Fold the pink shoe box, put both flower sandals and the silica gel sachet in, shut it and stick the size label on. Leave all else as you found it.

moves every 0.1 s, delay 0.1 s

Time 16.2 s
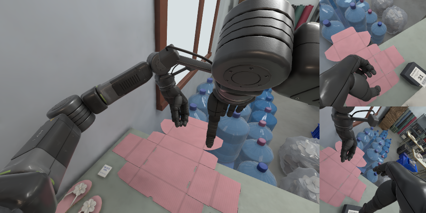C535 R533561315500600499544501590096t515488623i521606624m504606625r487607622l472604602e596531271 L519591351503577436443449436030t515476624i521431625m504430625r487430622l472428609e437569334 E526535

hold
E499502
E492518
E481545
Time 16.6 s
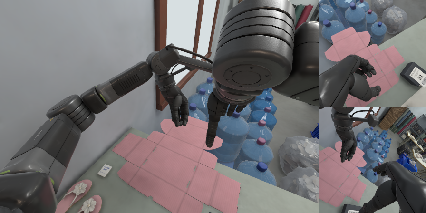C535 R532560315500600499543500590096t515488623i521606624m504606625r487607622l472604602e595531271 L519591351503577436443449435030t515476624i521431625m504430625r487430622l472428609e437569334 E526535

E471570
E467579
E473564
hold
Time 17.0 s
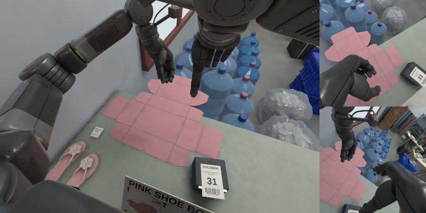C551 R522554321500600499533501595096t515488623i521606624m504606625r487607622l472604602e589525285 L504585355511577437451449429030t515476624i521431625m504430625r487430622l472428609e424563329 E519551

hold
hold
hold
hold
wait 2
